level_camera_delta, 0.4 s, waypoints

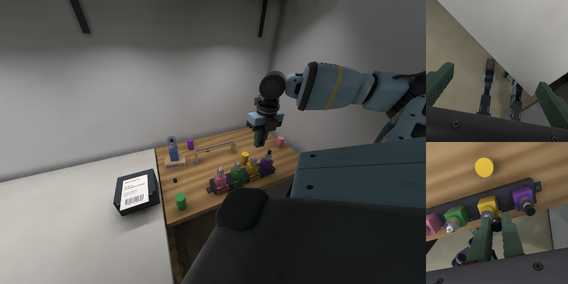R 174 306 438, 0 100 1, 94 0 33, 14. L -330 188 -35, 0 100 0, 54 0 84, 110. Head -57 34. Camera 460, 0 57 82, 100 0 0

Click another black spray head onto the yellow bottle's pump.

R487511478499492500486 L500500500500500500500 E500500
